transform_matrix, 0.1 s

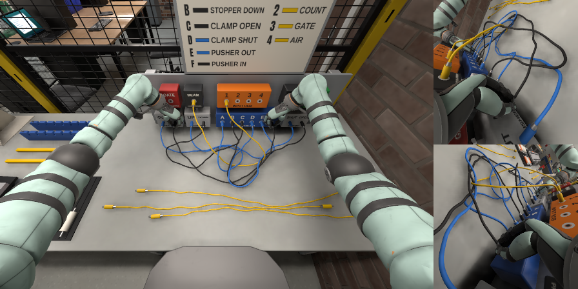R 621 -240 68, 21 -15 -97, -2 99 -16, 5, tips 15 31 104, 21 48 106, 6 50 106. L 623 181 67, 23 14 -96, 6 99 16, 6, tips 15 -30 104, 21 -48 106, 6 -49 106. Base. Head 0 45. Camera 127 0 552, 62 0 -78, 0 -100 0
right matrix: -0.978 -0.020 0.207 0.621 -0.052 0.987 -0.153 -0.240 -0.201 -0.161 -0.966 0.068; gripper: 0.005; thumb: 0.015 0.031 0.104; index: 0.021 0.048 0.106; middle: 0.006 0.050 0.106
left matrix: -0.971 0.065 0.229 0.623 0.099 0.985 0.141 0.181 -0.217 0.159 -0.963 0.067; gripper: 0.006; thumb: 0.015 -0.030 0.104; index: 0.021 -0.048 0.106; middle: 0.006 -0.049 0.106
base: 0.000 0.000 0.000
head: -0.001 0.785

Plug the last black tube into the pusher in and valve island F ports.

right matrix: -0.978 -0.015 0.210 0.623 -0.048 0.987 -0.155 -0.242 -0.205 -0.162 -0.965 0.067; gripper: 0.000; thumb: 0.015 0.042 0.100; index: 0.018 0.042 0.103; middle: 0.005 0.043 0.102
left matrix: -0.971 0.057 0.233 0.626 0.092 0.985 0.143 0.182 -0.222 0.160 -0.962 0.066; gripper: 0.000; thumb: 0.015 -0.042 0.100; index: 0.019 -0.042 0.103; middle: 0.005 -0.042 0.102
